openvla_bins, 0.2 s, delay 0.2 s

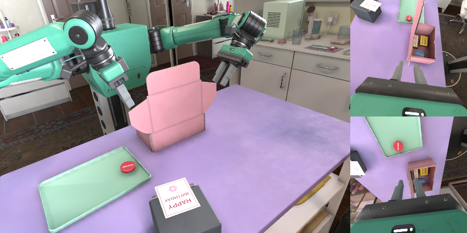R -134 -45 640, 35 73 59, -51 -38 77, 29. L 155 -124 789, -48 87 12, -51 -39 76, 30. Base. Camera 1276, -8 -87 -49

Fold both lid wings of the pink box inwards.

129 130 130 128 128 128 68 127 131 128 128 128 128 70 128 128 128
